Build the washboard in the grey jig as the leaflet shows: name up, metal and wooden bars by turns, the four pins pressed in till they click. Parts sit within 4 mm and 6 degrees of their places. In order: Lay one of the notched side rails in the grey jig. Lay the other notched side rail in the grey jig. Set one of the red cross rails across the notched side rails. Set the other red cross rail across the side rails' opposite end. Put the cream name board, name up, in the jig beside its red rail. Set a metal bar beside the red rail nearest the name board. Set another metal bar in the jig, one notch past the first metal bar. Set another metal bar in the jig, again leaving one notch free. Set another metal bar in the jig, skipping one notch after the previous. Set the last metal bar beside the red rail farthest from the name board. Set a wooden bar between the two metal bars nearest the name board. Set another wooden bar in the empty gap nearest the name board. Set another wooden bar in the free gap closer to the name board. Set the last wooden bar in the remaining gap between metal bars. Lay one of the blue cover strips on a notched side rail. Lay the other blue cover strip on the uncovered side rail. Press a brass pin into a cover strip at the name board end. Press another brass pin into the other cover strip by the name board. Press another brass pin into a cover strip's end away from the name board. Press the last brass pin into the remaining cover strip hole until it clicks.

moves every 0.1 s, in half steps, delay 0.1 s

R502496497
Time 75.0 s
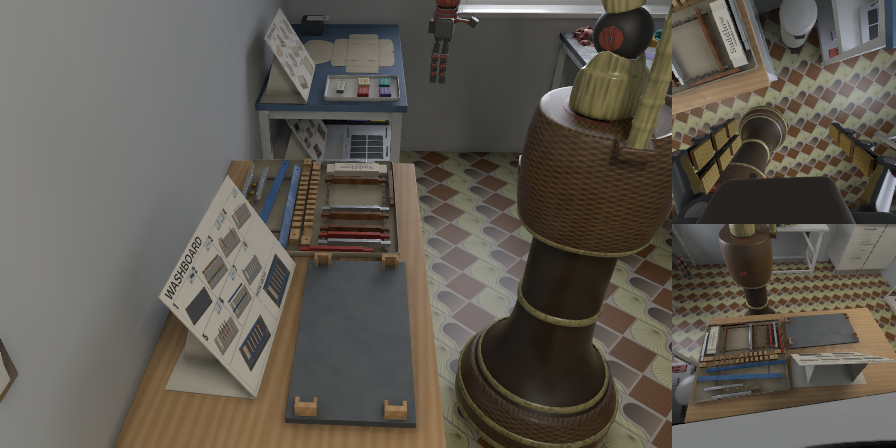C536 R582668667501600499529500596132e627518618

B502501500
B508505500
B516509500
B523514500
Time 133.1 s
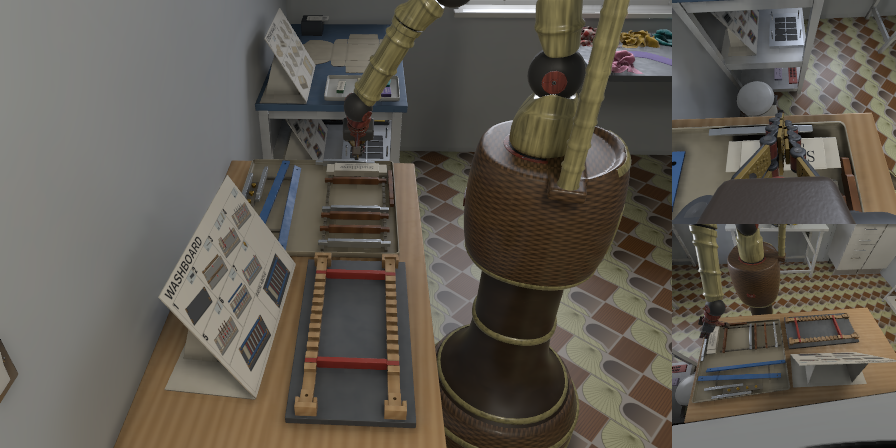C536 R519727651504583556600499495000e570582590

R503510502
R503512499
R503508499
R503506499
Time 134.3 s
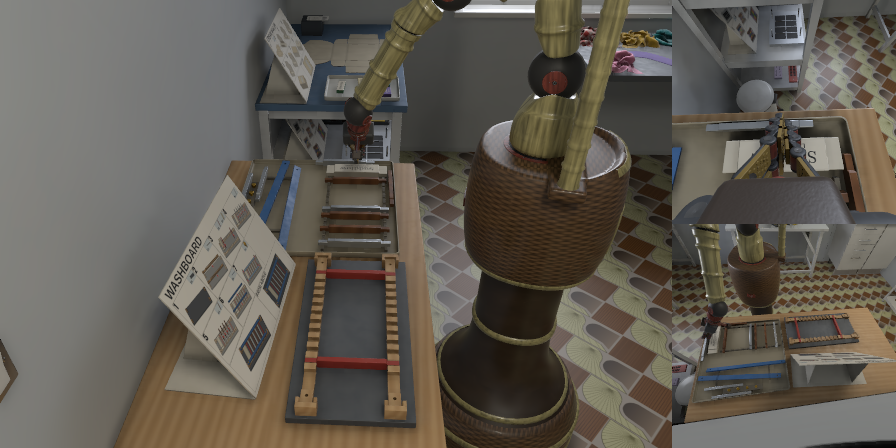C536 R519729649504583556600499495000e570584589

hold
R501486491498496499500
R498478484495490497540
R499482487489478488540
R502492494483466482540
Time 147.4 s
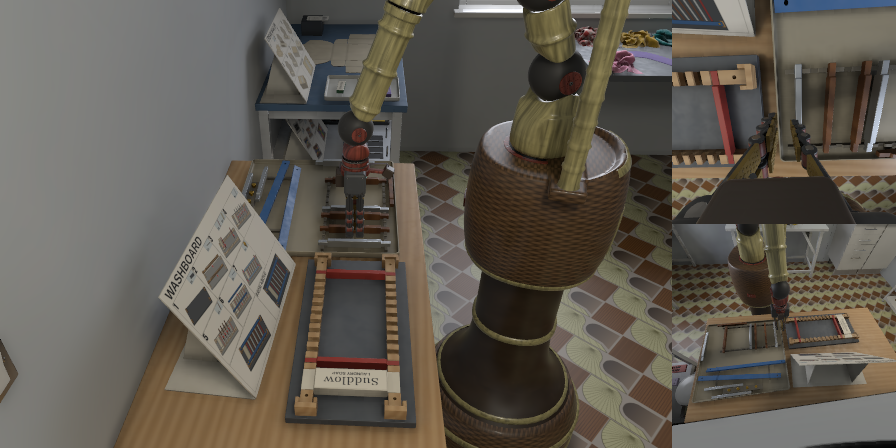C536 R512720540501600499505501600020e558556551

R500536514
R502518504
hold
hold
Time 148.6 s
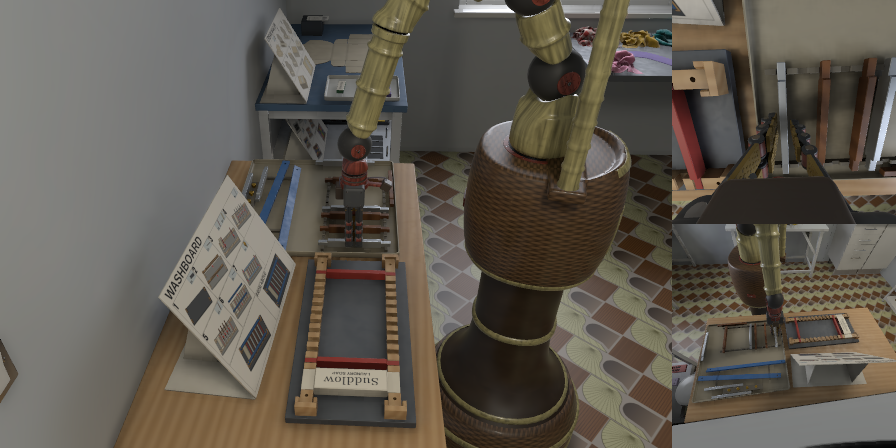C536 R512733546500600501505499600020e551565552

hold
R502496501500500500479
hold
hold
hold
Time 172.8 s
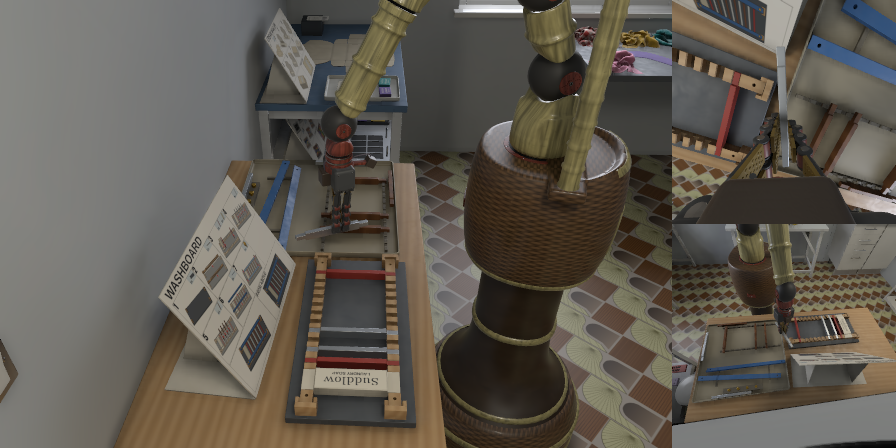C536 R503714533500600502471498596012e559556547

R537496363497536501500
R530496361496532499500
R525496363496526499500
R518502370498518499500
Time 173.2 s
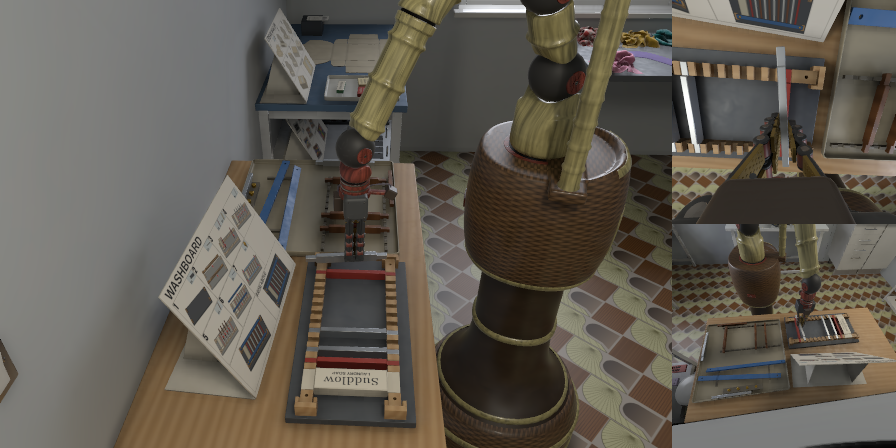C536 R511714504500600502498498600012e564557531

R513508381
R509520405497502501500
R505530428
R502534461
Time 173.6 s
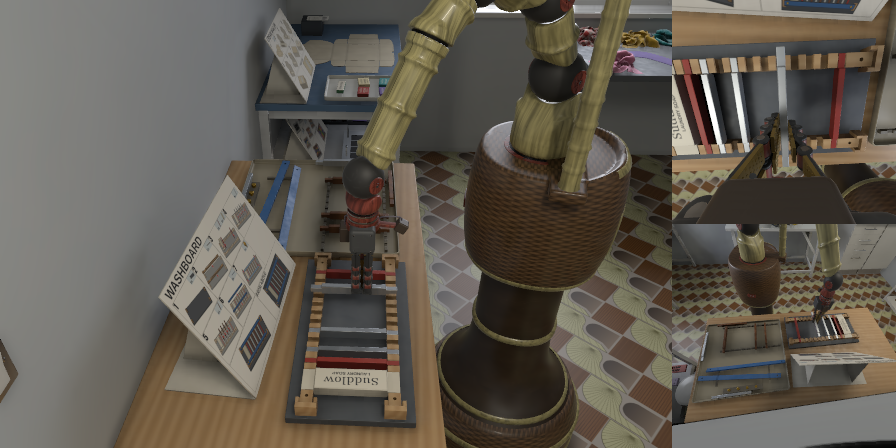C536 R513717479501600502506498600012e565563517

R501528484
R502514497
R502502501
hold
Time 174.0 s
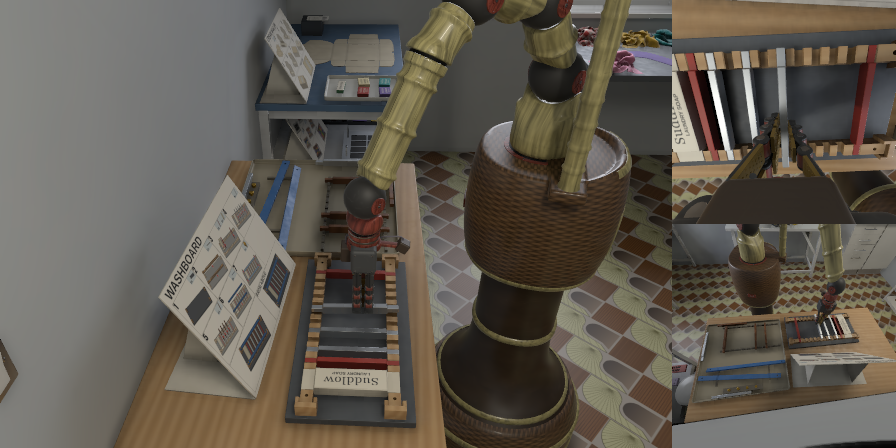C536 R514723474501600501506499600012e563569512

hold
R500502500
R500506500
R502510501
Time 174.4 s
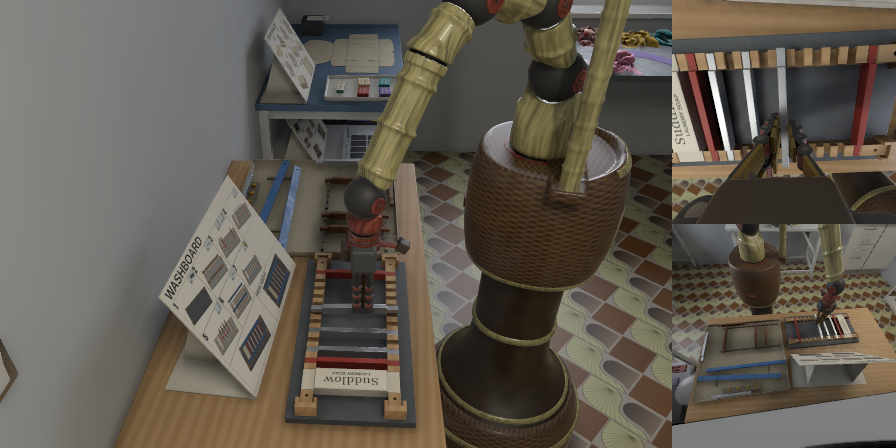C536 R514723474500600501506499600012e563569512

R502512501
R503514502
R502512501
R502508501
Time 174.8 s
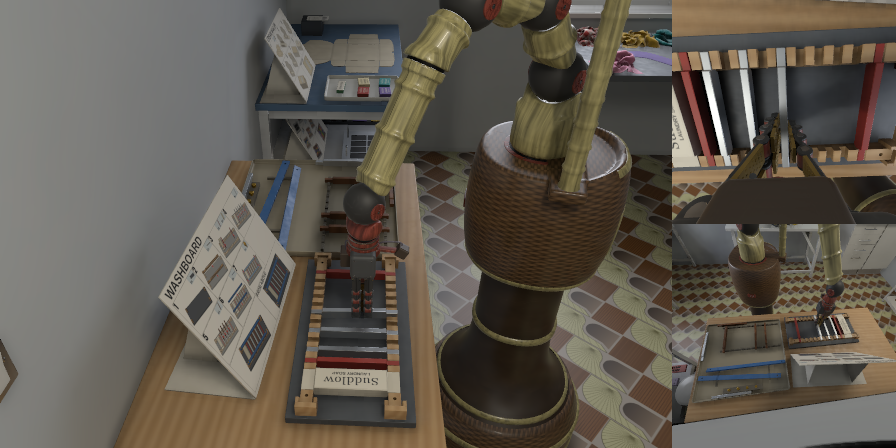C536 R513727474501600501506499600012e562571511

R504506501
hold
hold
R502496501500500500500
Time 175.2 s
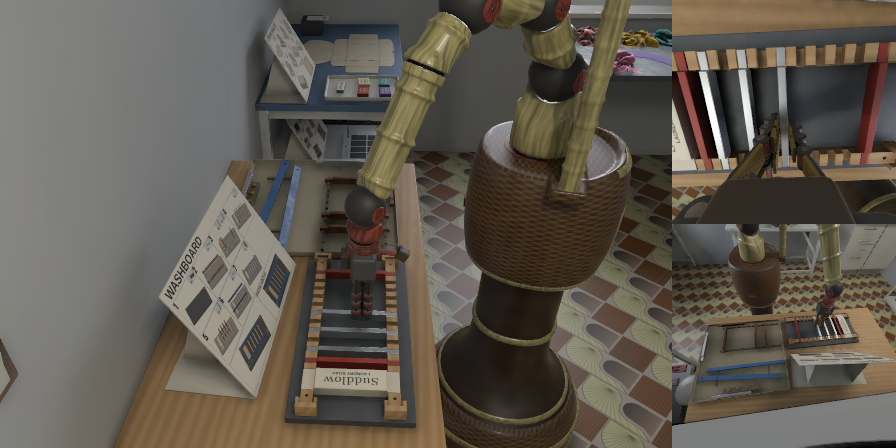C536 R513728474499600501506499600012e562572511

hold
hold
hold
hold
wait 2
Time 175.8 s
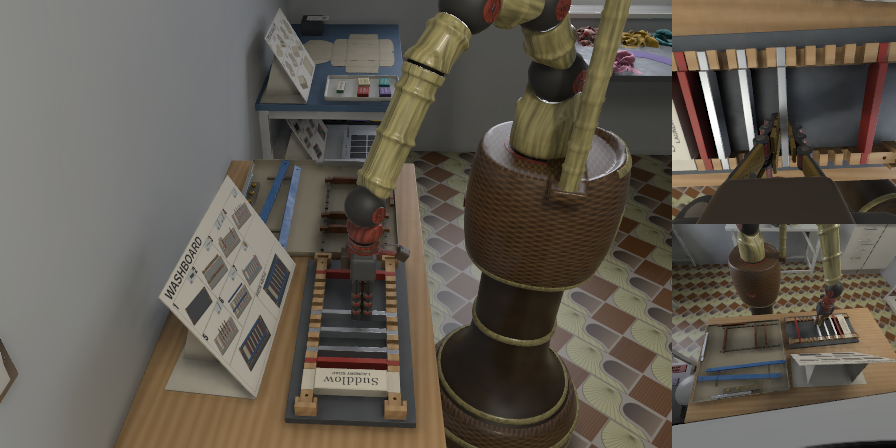C536 R513728474499600501506499600012e562572511

hold
R503496502500500500514
R503498502498500499505
R503502499
hold
R503500499501500498500
hold
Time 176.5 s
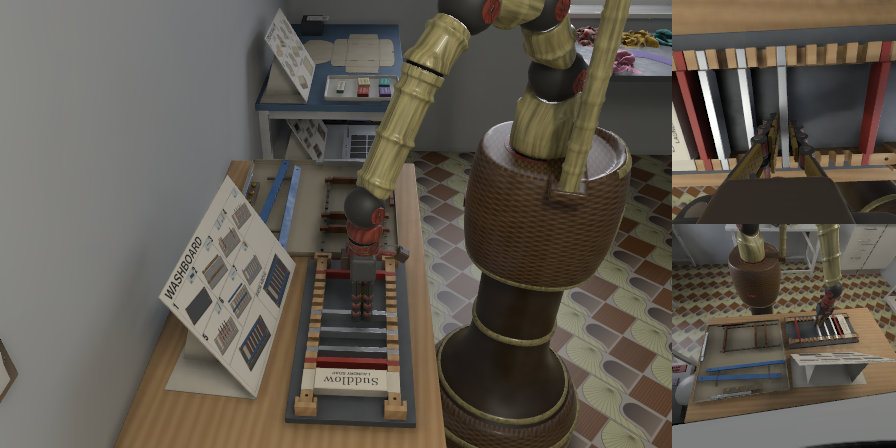C536 R513729474500600500506500600017e561573511

R503496502
hold
hold
hold
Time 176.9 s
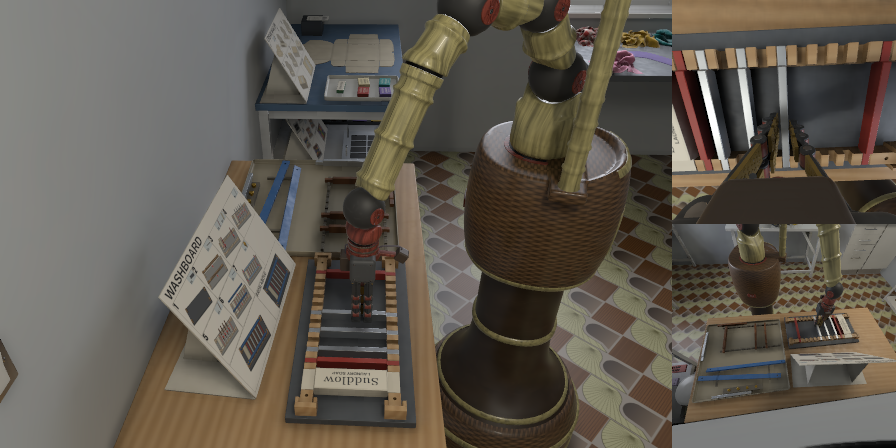C536 R513729473501600501506499600017e561573511

R503474502
R502452508
R500440532
R503448564
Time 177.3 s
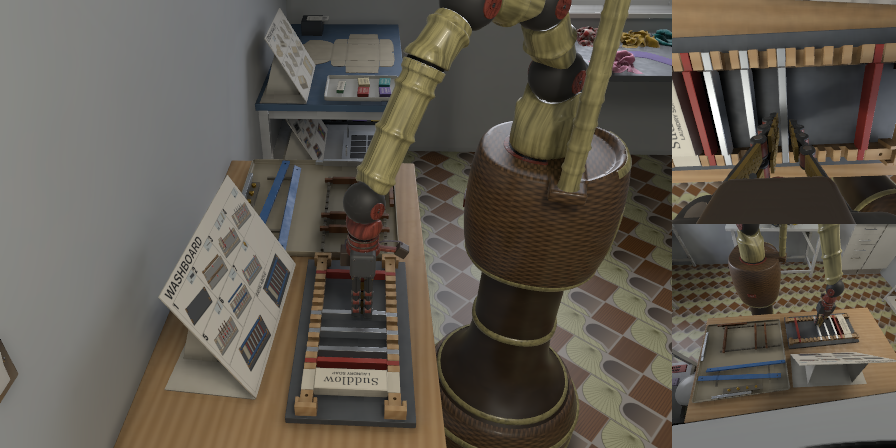C536 R513724474500600501506499600017e563569513

R500462597
R498478617
R498490629
R498496631
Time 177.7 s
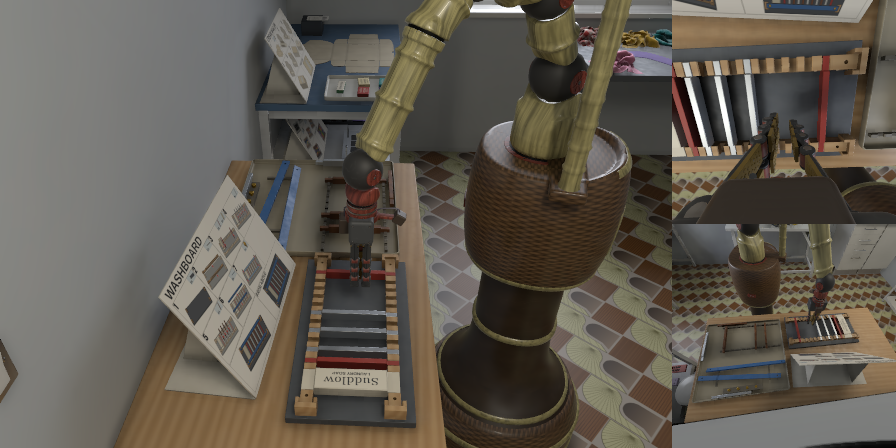C536 R513716492500600500506500600017e564560524

R500498633
R499498634
R499498634
R499498634
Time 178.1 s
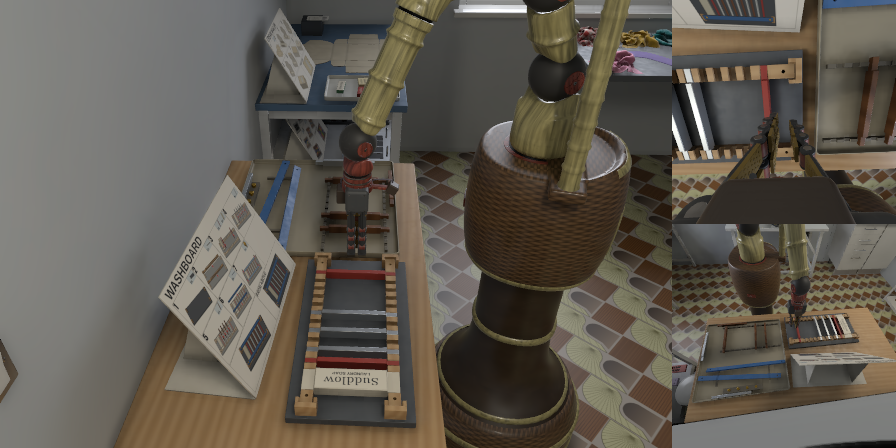C536 R512716520501600500506500600017e562556540

R499498634
R499498634
R499498634
R499496634
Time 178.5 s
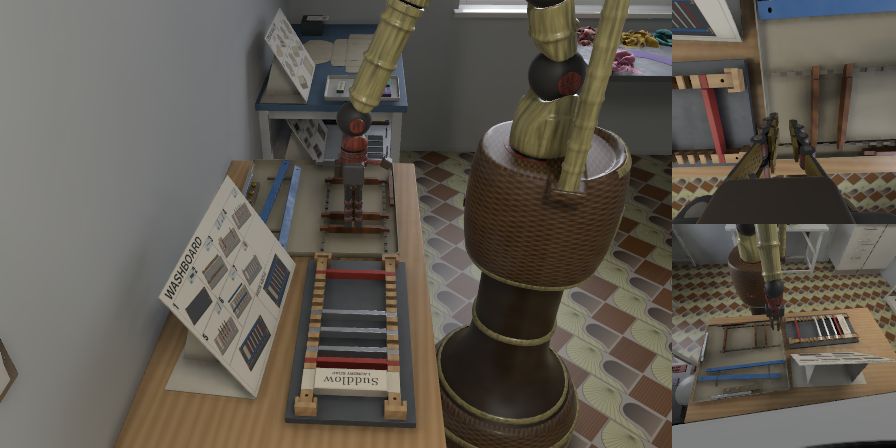C536 R511716549501600499506501600017e561554556

R499496634
R499498634503498499500
R497498633
R497498633
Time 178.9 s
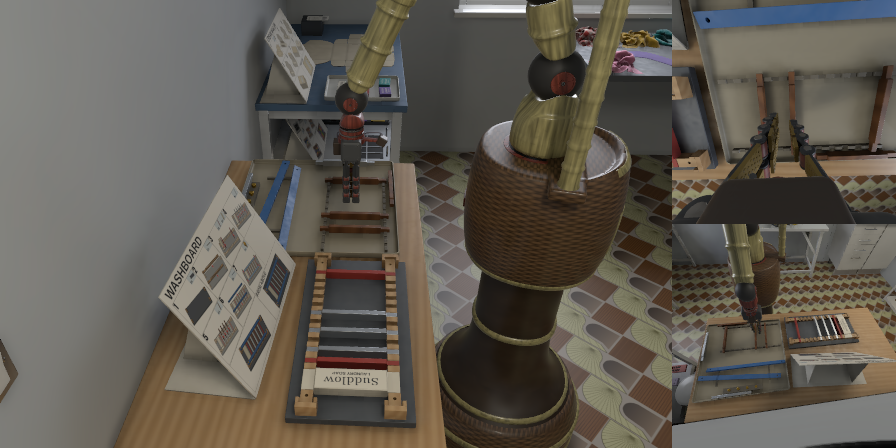C536 R510716577501600499505501600017e561554573

R499498634
R499498634
R499496634
R498496636
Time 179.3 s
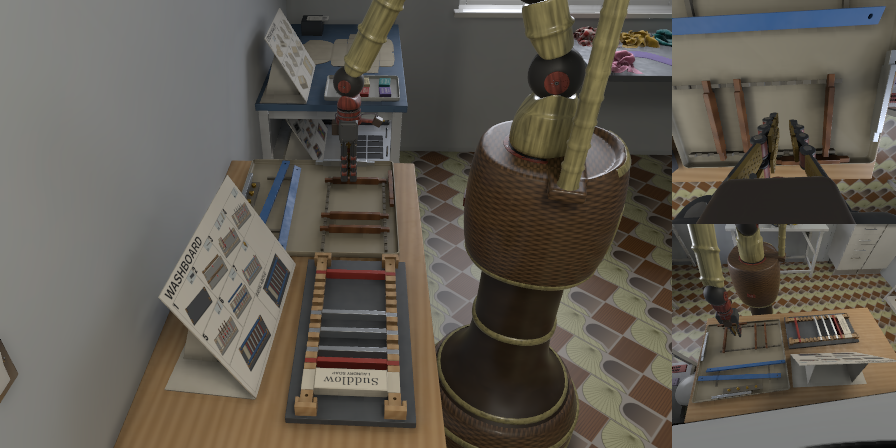C536 R509716605501600499505501600017e561557589

R498498636
R497500633
R497508626
R499520613
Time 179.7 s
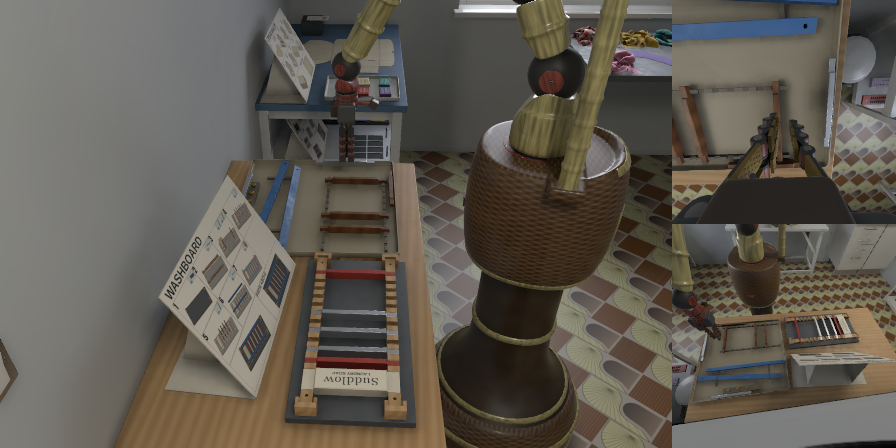C536 R508716633501600499505501600017e562561604

R500536587
R500544558
R500542529
R499530509
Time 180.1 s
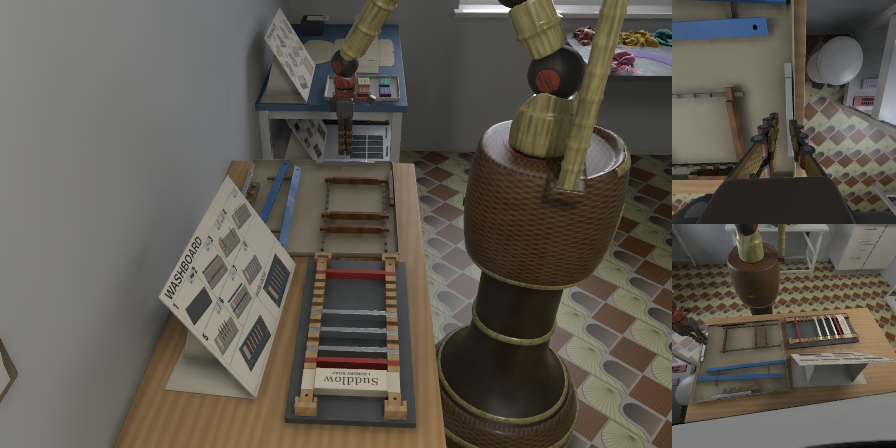C536 R508724652501600499505501600017e560570616

R500514500
R502504497
hold
hold
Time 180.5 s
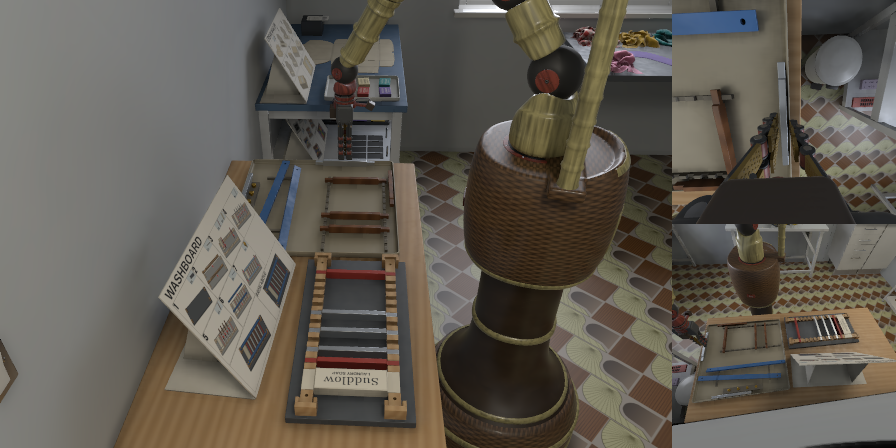C536 R508728654501600500505500600017e559574617

hold
hold
R499496497
R499496494
hold
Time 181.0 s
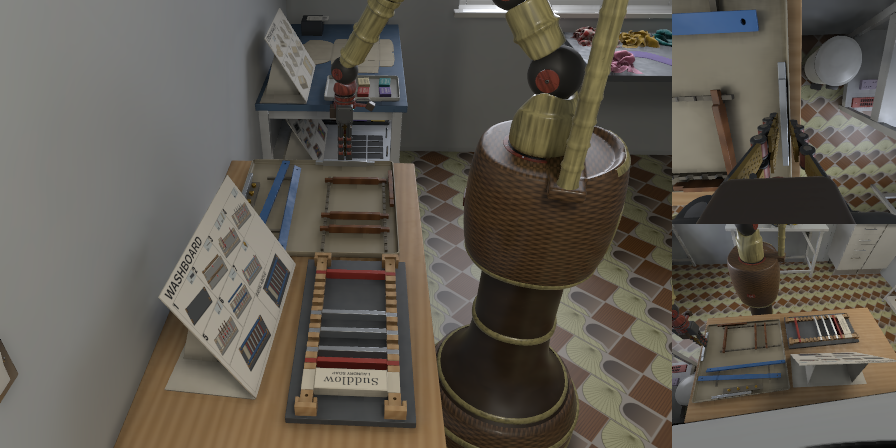C536 R508728654501600500505500600017e559574617

hold
hold
R502504501
R501510503
R502514501
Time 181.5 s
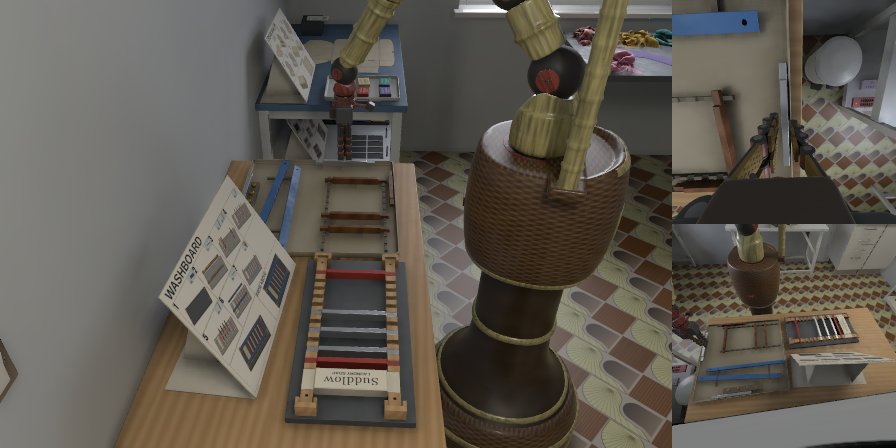C536 R508729653501600500505500600017e558574617

R501512498
R502508497
hold
hold
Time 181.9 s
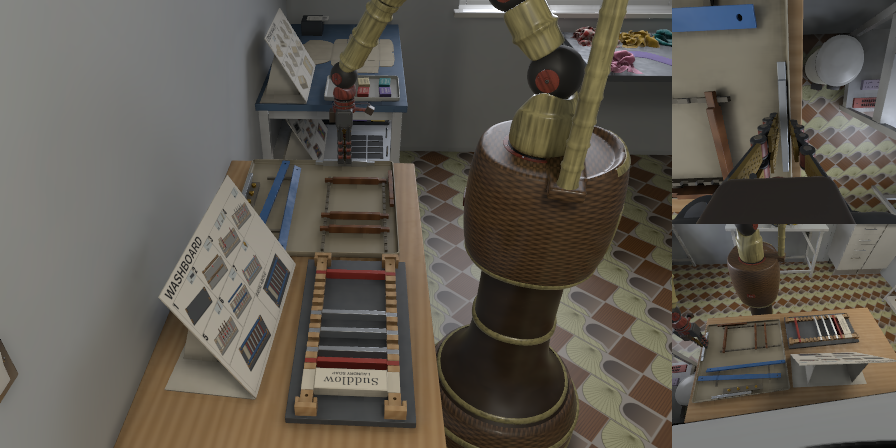C536 R507732654501600500505500600017e557577618

R501496498500498500483
hold
hold
hold
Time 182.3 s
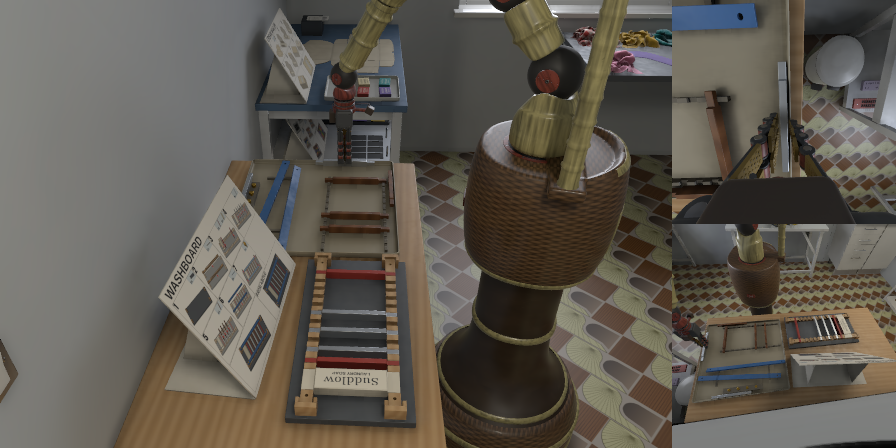C536 R507732654501600500504500600015e557577618

hold
hold
hold
hold
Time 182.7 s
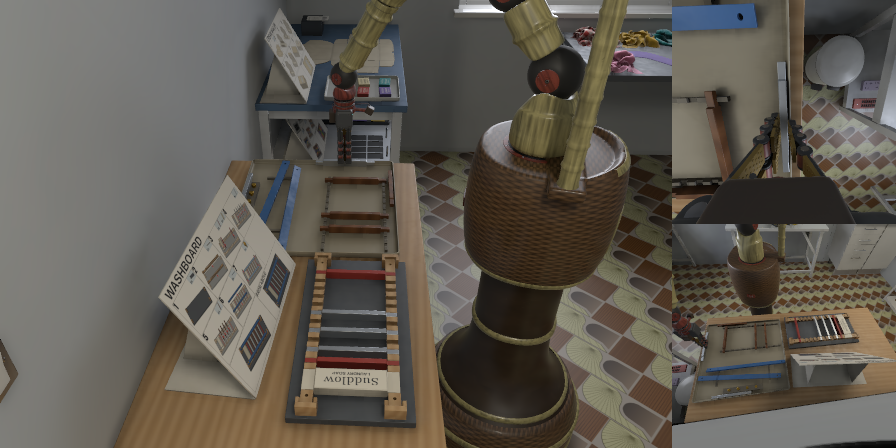C536 R507732654501600500504500600011e557577618

R501474498
R502450497
R501426484
R504418462
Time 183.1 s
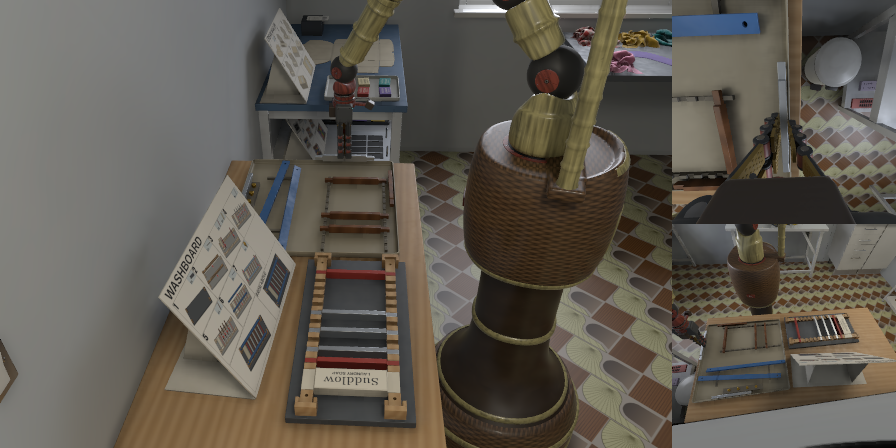C536 R507726653501600500504500600011e559573617

R501428426500500500500
R500448392
R502474371
R501488366
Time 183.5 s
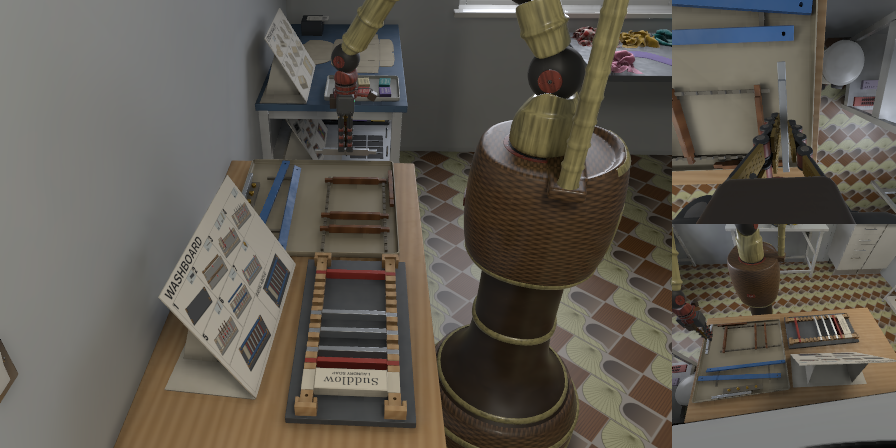C536 R508713636500600501504499600011e563561606

R502496364
R502496364
R502496364497502501500
R502498364
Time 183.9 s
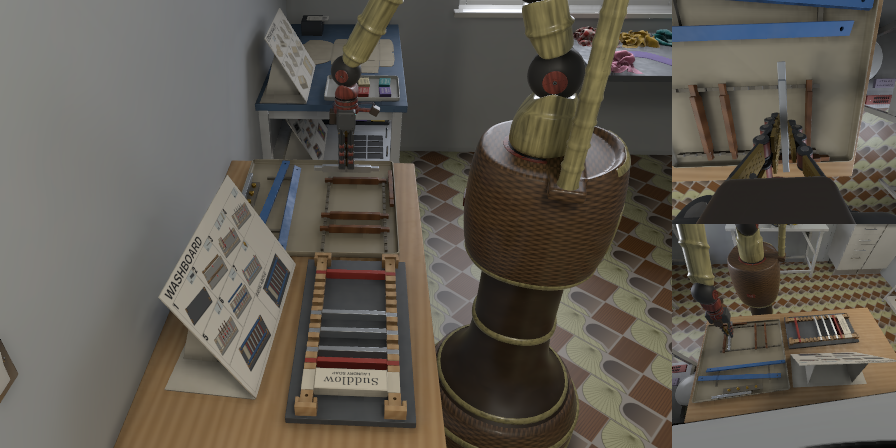C536 R508712607501600501504499600011e563555590

R502498364
R504498365
R504498365
R504498365
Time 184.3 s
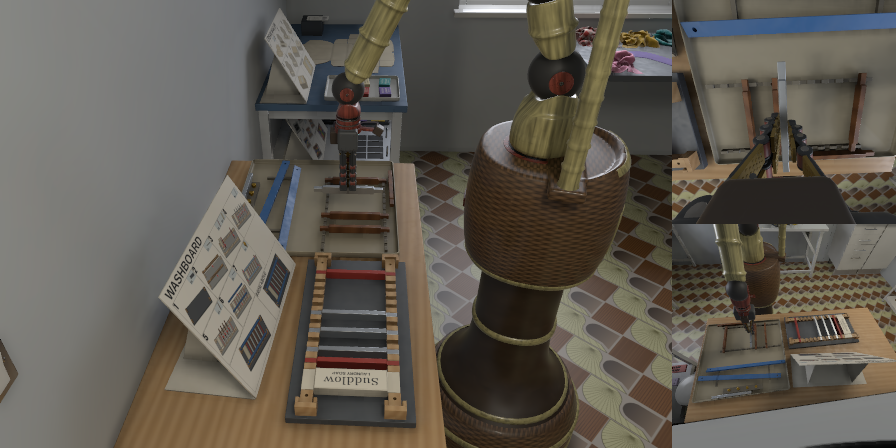C536 R508712578501600501505499600011e563553574

R504498365
R501496366
R501496366
R504496365
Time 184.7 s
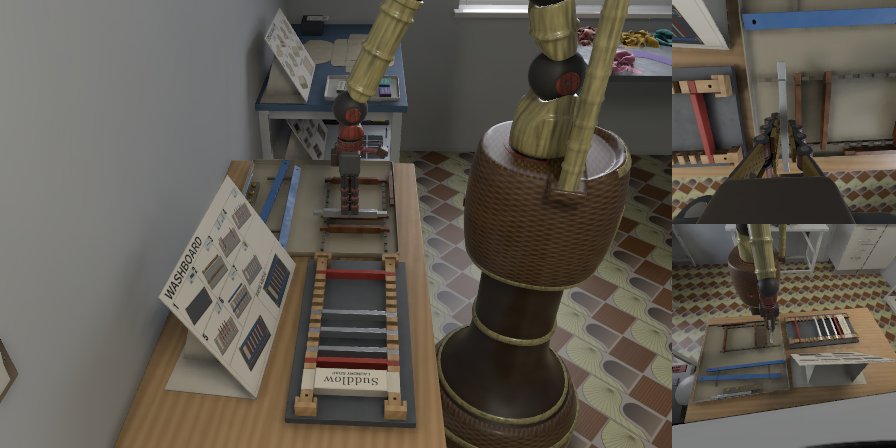C536 R509712550501600502505498600011e563552558

R504498365
R502496364
R502496364
R501498366497502501500
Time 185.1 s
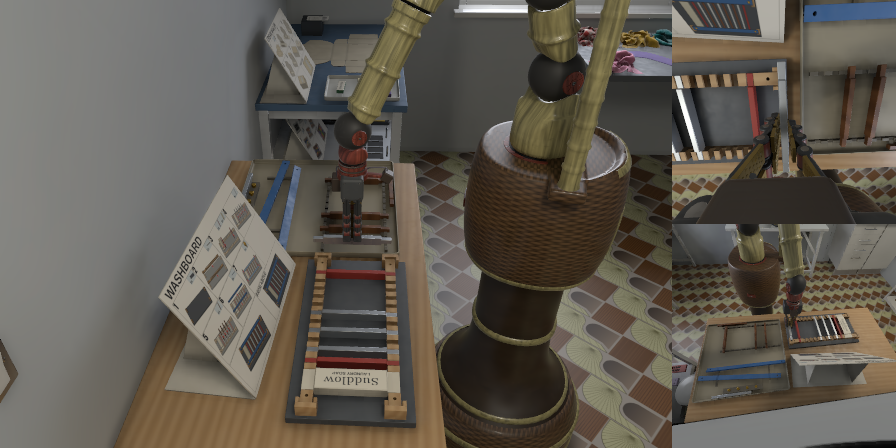C536 R510712521501600502505498600011e563554542

R501502373
R503508381
R501520405
R502530429
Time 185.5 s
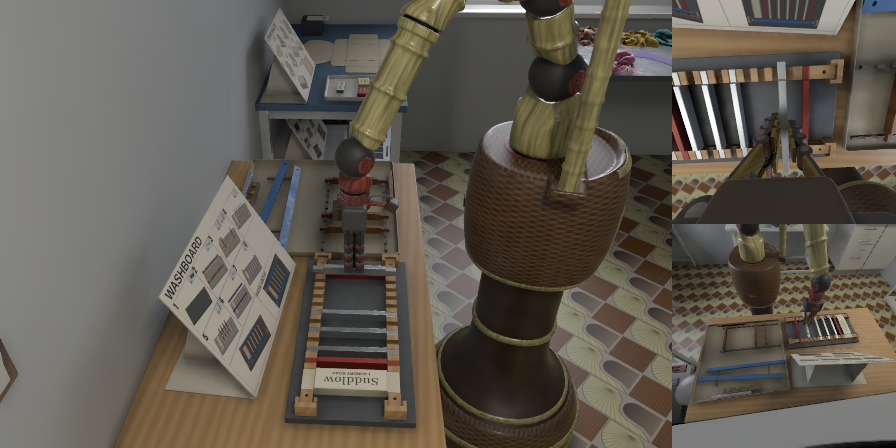C536 R510714494501600502506498600011e564559527

R502532461
R501528484
R501516498
hold
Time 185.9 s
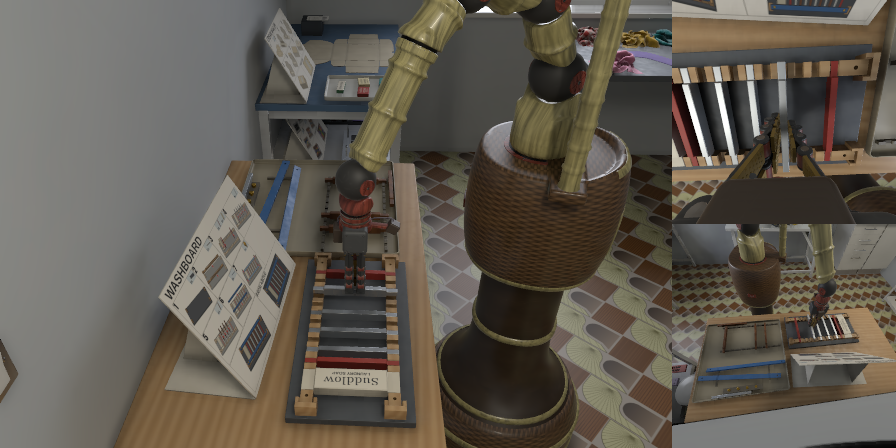C536 R510722487501600501506499600011e562565520

hold
hold
hold
hold
R503496502
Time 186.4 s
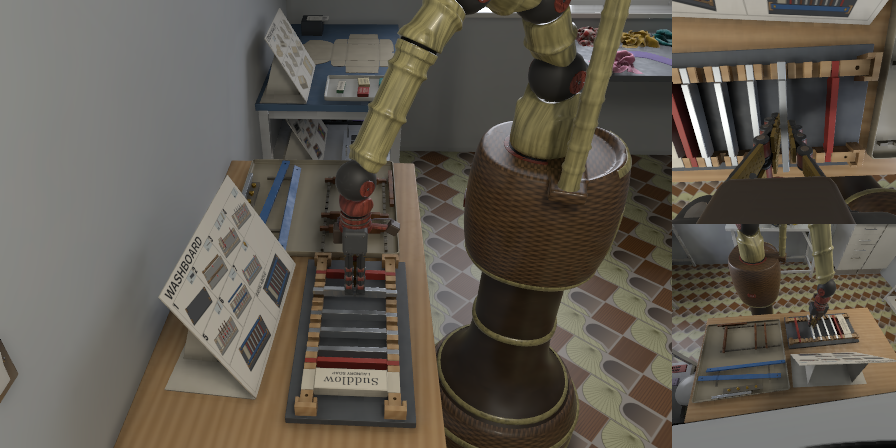C536 R510722487501600501506499600011e561566520

hold
hold
hold
R502500504
R502506504
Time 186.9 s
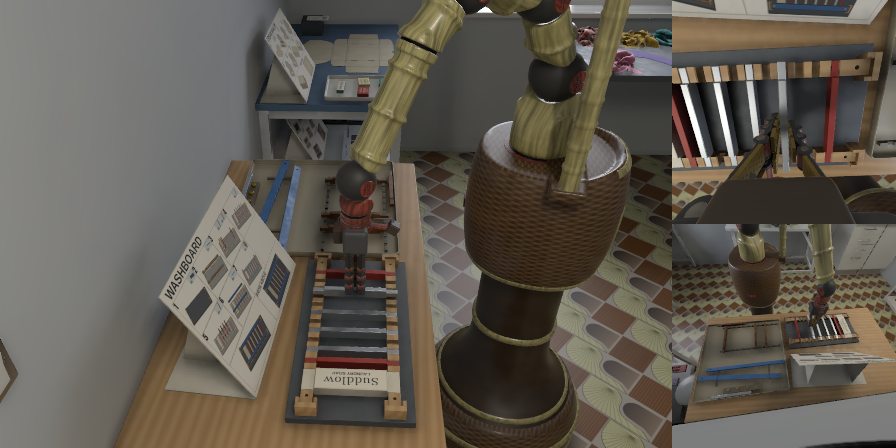C536 R510722487501600501506499600011e561566520

R502510504
R502512501
R502512501
R503512502
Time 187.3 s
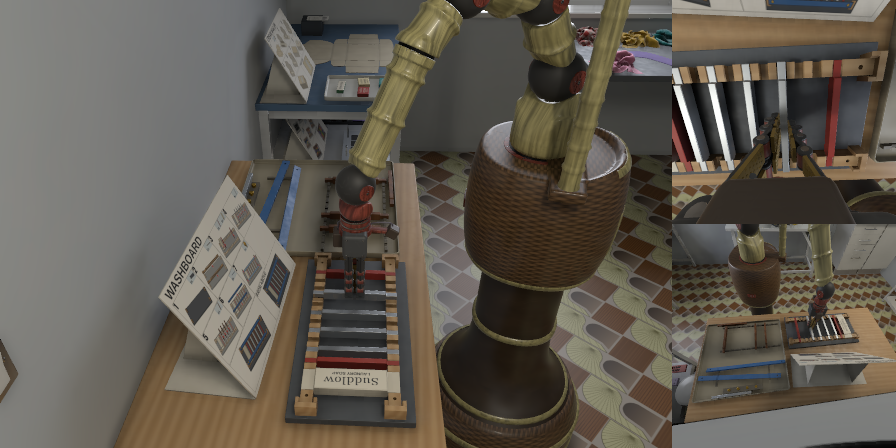C536 R510725487501600501506499600011e560568520

R503508502
R503504502
hold
R502498501
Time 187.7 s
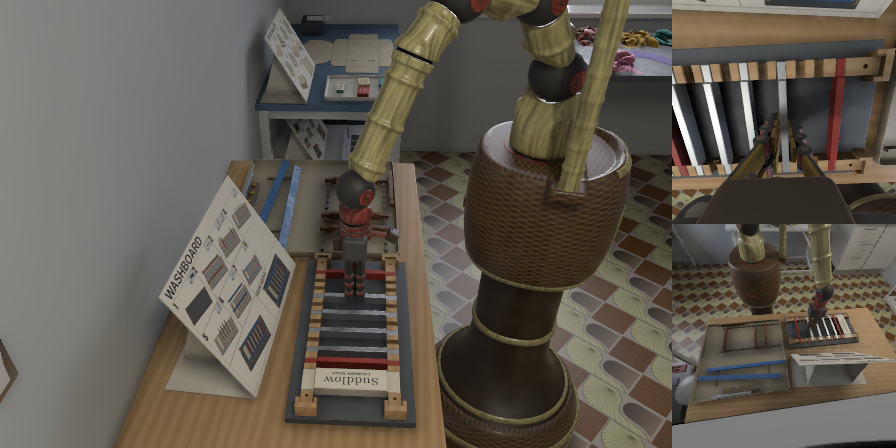C536 R510727488501600501506499600011e559570519

hold
hold
R502498501500500500515
R502498501500500500505
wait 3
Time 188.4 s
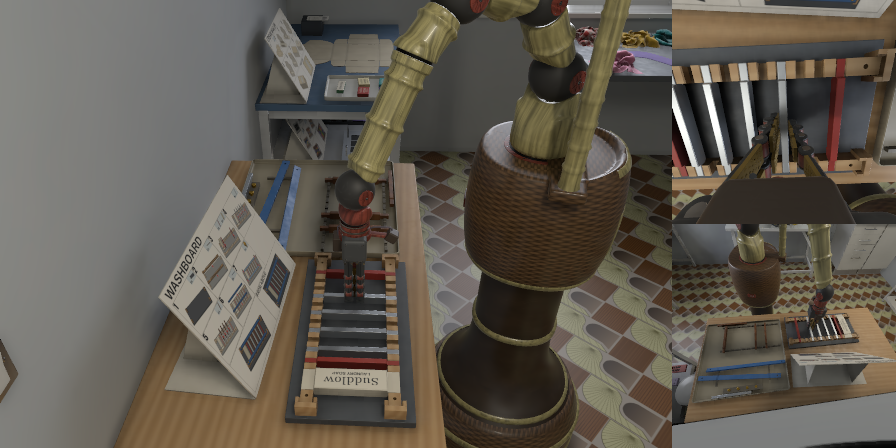C536 R510727488501600501506499600016e559570519

hold
hold
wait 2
R502474504
R497454512499502502500
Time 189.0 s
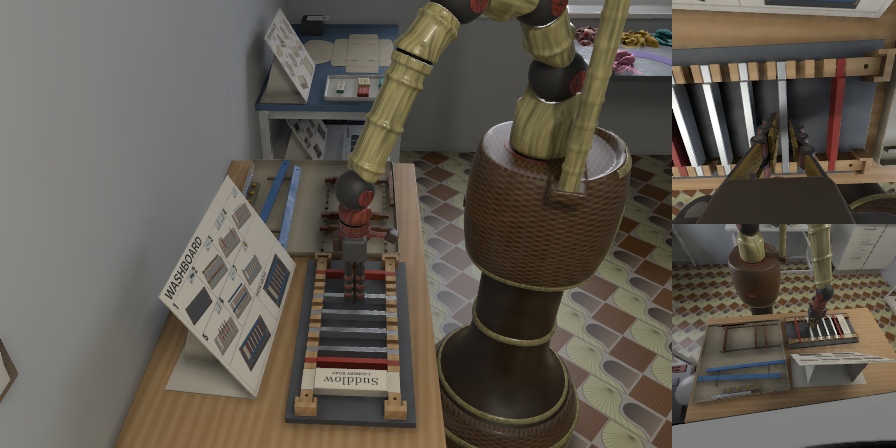C536 R510727488501600501506499600017e559570519

R480446537499508502500
R464454565500514500500
R444468590500522500500
R435484608501530498500
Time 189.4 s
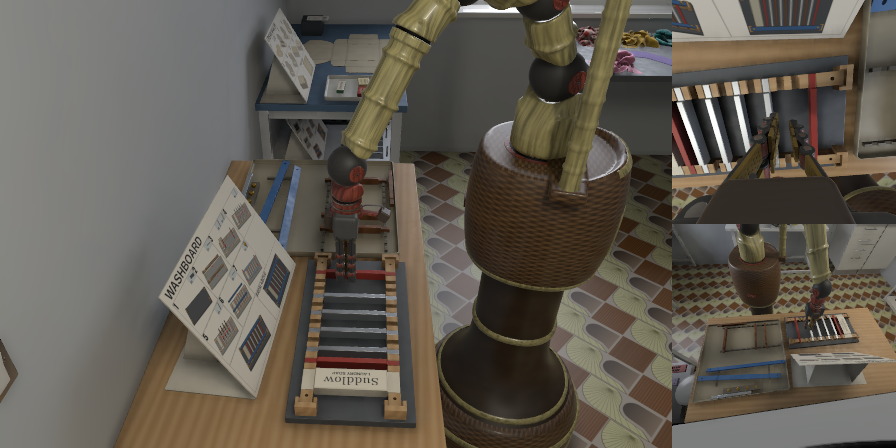C536 R504717497500600500513500599017e560563526

R432492616503536499500
R429494616502540501500
R432496616502544501500
R431496617502548501500
